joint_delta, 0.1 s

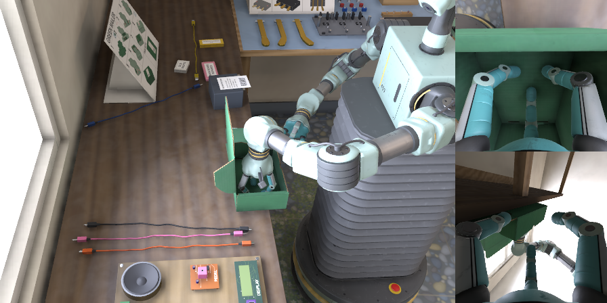R joints 2 44 -42 119 -77 16 31, 373 -46 794, 46 88 -9, -82 46 35, 72, tips 0 -44 147, 38 22 147, -38 22 147. L joints 93 32 -109 96 -115 87 71, 509 159 817, 0 1 -100, 85 53 0, 39, tips 0 28 147, 23 -14 147, -24 -13 146. Torso joints 304. Base. Camera 692 1113 1892, -7 -72 -69, -100 7 3

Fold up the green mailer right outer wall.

R509500493497496497510501t500500500i500500500m500500500 L487502498499492487507505t500501501i501501501m495497502 B500500500
